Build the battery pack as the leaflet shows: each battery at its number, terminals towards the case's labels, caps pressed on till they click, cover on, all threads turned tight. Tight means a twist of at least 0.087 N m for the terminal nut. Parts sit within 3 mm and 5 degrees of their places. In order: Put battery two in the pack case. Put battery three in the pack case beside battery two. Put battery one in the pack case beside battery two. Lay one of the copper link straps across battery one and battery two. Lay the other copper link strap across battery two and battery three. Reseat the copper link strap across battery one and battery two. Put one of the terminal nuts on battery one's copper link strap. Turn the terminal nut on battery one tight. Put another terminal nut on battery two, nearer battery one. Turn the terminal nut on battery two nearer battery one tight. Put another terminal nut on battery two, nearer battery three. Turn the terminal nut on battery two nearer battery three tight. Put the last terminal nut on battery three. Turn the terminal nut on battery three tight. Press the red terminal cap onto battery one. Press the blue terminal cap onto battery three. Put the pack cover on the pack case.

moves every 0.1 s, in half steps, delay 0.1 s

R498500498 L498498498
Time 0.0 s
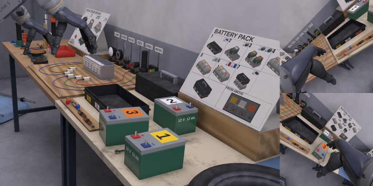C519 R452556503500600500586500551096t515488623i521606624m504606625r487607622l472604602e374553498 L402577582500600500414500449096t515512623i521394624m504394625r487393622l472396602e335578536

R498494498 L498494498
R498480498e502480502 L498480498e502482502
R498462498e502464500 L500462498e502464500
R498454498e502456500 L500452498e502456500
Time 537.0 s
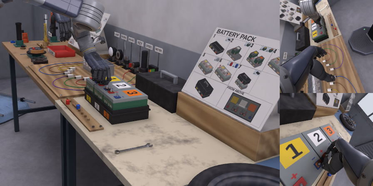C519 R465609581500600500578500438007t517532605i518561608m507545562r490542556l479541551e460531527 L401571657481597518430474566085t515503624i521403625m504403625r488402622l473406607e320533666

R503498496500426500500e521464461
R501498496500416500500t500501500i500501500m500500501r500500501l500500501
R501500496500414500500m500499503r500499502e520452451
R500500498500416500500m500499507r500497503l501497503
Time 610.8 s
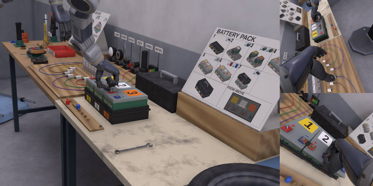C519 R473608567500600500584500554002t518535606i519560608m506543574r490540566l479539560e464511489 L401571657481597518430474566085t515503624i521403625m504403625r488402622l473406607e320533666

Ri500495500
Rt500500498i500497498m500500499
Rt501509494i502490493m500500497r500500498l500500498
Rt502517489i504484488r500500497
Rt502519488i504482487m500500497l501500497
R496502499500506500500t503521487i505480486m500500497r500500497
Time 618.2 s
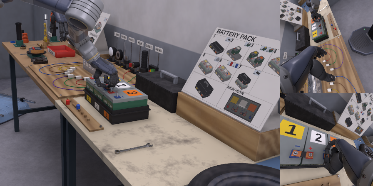C519 R473609568500600500600500505000t515536605i524556607m507544567r490542560l479540554e462525495 L401571657481597518430474566085t515503624i521403625m504403625r488402622l473406607e320533666

hold
Rt506515492i497486491r500500499l500501499
R501504492498502500500
Rt507516491i500485490m500500499r500500499
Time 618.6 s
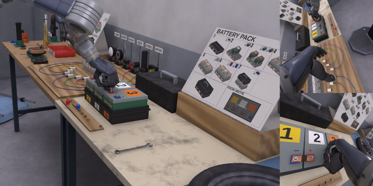C519 R473609569500600501600500494000t517538606i521556607m507544566r490542559l479541553e462529498 L401572657481597518430474566085t515503624i521403625m504403625r488402622l473406607e320533666

Rt504517490l500500499
Rt501506497i501493496
Rt497495503i501501501m500500501l500500501
Rt497493502i501504501m500500501l500500501
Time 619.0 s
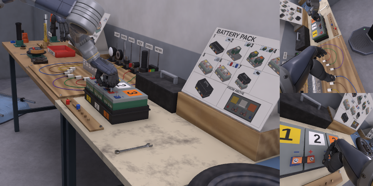C519 R473609569500600500600500494000t521543604i520553606m507544565r490542558l478541552e462529498 L401572657481597518430474566085t515503624i521403625m504403625r488402622l473406607e320533666

Rt497489503i500508501m500500502r500500502
Rt496489503i499508501m500499504r500498503l501499502
R499502492t496491502i498507501m500499505r500498503l501499504
Ri498505501m500500505r500498503l500500503
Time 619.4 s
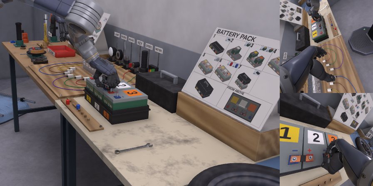C519 R473609567500600500600500493006t518532606i520562607m507543569r490540561l479540555e461529498 L401571656481597518430474566085t515503624i521403625m504403625r488402622l473406607e320533666

Rm500500504r500499503l500500503
R498498500t500501500i498502501
R498494500500498500500t501502499i498502501m499500502r500500502e504492501
R498494498i498501501r500500502l500499501e504490501
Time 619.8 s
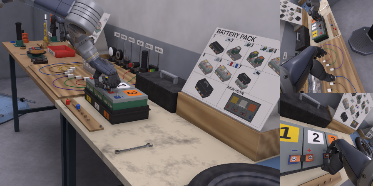C519 R473609567500600500600500493010t517529607i518565608m507543573r490539564l478540558e461529498 L401571657481597518430474566085t515503624i521403625m504403625r488402622l473406607e320533666

R498496498i500499500
Ri500498500r500501501
Rr500501501l501500501
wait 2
Ri500499499
R500498498
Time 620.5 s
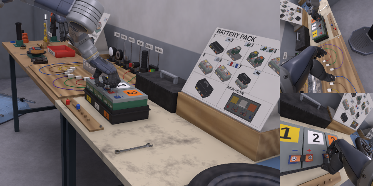C519 R473608567500600500600500494008t518531606i518564608m506543574r490540566l479539559e462528498 L401571657481597518430474566085t515503624i521403625m504403625r488402622l473406607e320533666

hold
Ri500499500
R498500498
hold
R498500498500494500500t500501500
R500500498500462500500t500503500i500497499r500500499
R502498498500430500500t500501500i500498500r499500500e506448452
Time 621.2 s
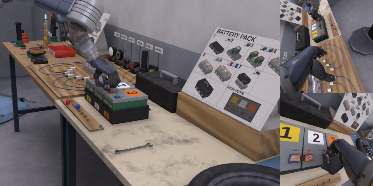C519 R473608568500600500600500500008t518531606i518564608m506543574r490540566l479539559e462527497 L401571657481597518430474566085t515503624i521403625m504403625r488402622l473406607e320533666

R501498496502414500500t500503499i500497499r500500499l500500499e506430452
R500500498502410500500t500499500i500499500r500500501l500499500
R500500500502410500500t500502499i500497498m500500499r500500499l500500499e504428478
R500498500502418500500t500499501i500500501m500500501r500500501l500500501
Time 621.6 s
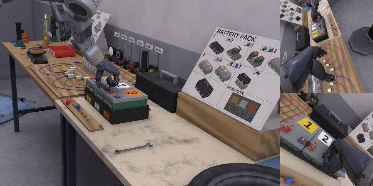C519 R474609568500600500580500560005t518533606i518562608m506543574r490540566l479539559e463514488 L401571656481597518430474566085t515503624i521403625m504403625r488402622l473406607e320533666

R498496498500448500500i500500501m500500501
Ri500501501
hold
R498500500502500500500
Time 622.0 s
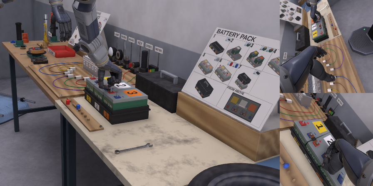C519 R474608567500600500558500582005t518533606i518562608m506543574r490540567l479539560e464504488 L401571657481597518430474566085t515503624i521403625m504403625r488402622l473406607e320533666

hold
hold
Rt500504500i500495500
Rt500505500
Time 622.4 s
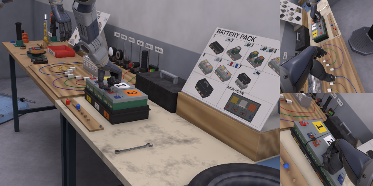C519 R474608568500600500558500582005t518532607i518562608m506543574r490540567l479539560e464505487 L401571656481597518430474566085t515503624i521403625m504403625r488402622l473406607e320533666

Ri501494500
R498498498i501494500
Rt500497500i500497500
Rt500501498i500496497m500500499r500500499l500500499
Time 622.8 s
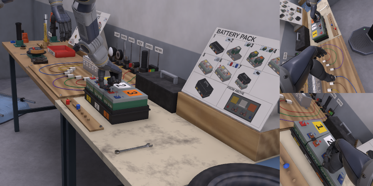C519 R474608568500600500558500582000t518536607i519557609m506543574r490540567l479539560e464505487 L401571656481597518430474566085t515503624i521403625m504403625r488402622l473406607e320533666

Rm500500498r500500498l500500498
R498504498500504500500t500504498i501495497m500500498r500500497
R498506498500510500500m500500498l500500498
R499504496500518500500t501505498i501494498m500500498r500501498
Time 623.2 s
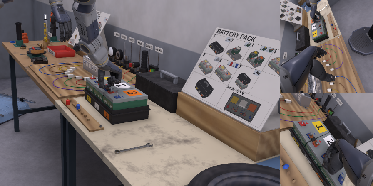C519 R474609568500600500560500580000t517535606i519556608m506543573r490540564l479539558e464505487 L401571657481597518430474566085t515503624i521403625m504403625r488402622l473406607e320533666

R499504494500528500500l500500498
R499504494500532500500t501506498i501493497m500501498r500501498e496530497
R499504494500532500500i501492496
R499504494500532500500t501507497m500500498
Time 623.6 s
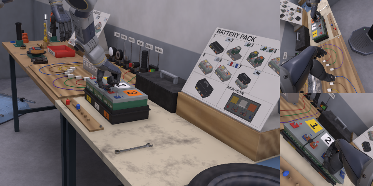C519 R474609567500600501574500567000t517535605i519556608m506544570r490541562l478539556e463510486 L401571657481597518430474566085t515503624i521403625m504403625r488402622l473406607e320533666

R499504494498532500500i502491495l501501499
R499504494498520500500t502508497r500500499
Rt502509496i502490494m500500499
R499504496500502500500
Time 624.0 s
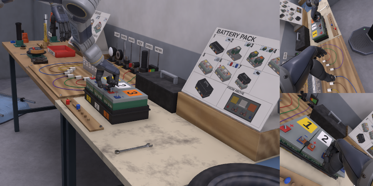C519 R474609567500600500585500553000t517535606i519556608m506543569r490541561l479540555e462515486 L401571657481597518430474566085t515503624i521403625m504403625r488402622l473406607e320533666

Rt502510495i502489493
Rt501508496i502491495
Rt500503499i500497499
Rt500499500i500501500
Rt500498500i499502500
Rt500496501i499504500
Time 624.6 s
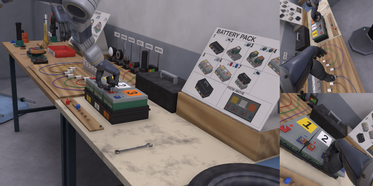C519 R474609567500600500585500553000t517535605i519557608m506544568r490541561l479540555e462516486 L401571657481597518430474566085t515503624i521403625m504403625r488402622l473406607e320533666

Rt500495500i499505500
Ri499509501m500500502r500500502l500500502
Rt500498500i499508501r500499503
Ri499507501m500500502
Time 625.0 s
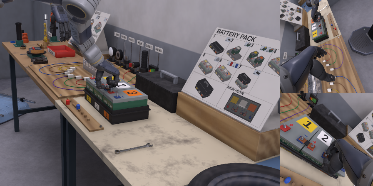C519 R474609567500600500585500552009t517530605i518564608m506543570r491541563l479540556e462516486 L401571656481597518430474566085t515503624i521403625m504403625r488402622l473406607e320533666

R500488500t500500501i500501500m500500504r500500502l500500502
R500476500500502500500i500498500m500500504r500500502
R509478497e505476505
R515488496l500499501
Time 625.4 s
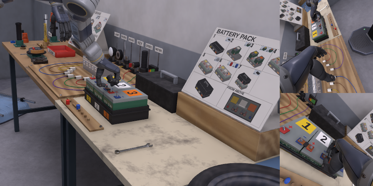C519 R475606567500600500586500552009t517530606i517565608m506543573r491540565l479540558e462514486 L401571657481597518430474566085t515503624i521403625m504403625r488402622l473406607e320533666

R521498497
R520504499
R512510498l500500501
R500514498
